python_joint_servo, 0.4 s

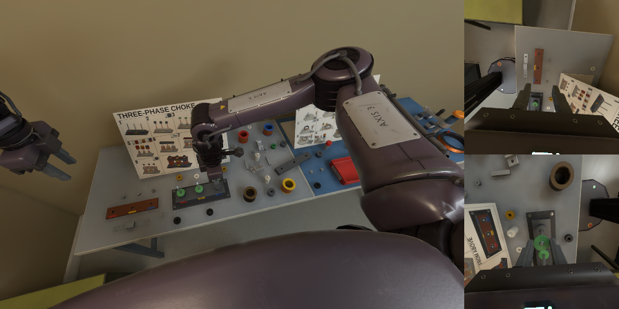R joints 94 15 -113 97 -67 1 82, 433 -26 131, 0 0 -100, -100 1 0, 31. L joints 136 61 -132 105 -84 19 36, 455 357 313, 0 0 -100, 100 -1 0, 41. Torso joints 871. Base. Camera 126 -15 711, 55 -14 -82, -24 -97 0
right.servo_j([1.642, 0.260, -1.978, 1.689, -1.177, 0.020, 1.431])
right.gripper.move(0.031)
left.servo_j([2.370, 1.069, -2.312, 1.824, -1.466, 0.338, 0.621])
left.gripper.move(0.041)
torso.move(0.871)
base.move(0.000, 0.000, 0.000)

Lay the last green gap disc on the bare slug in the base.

right.servo_j([1.559, 0.224, -2.042, 1.607, -1.098, -0.033, 1.391])
right.gripper.move(0.023)
left.servo_j([2.368, 1.068, -2.313, 1.824, -1.463, 0.337, 0.622])
torso.move(0.872)
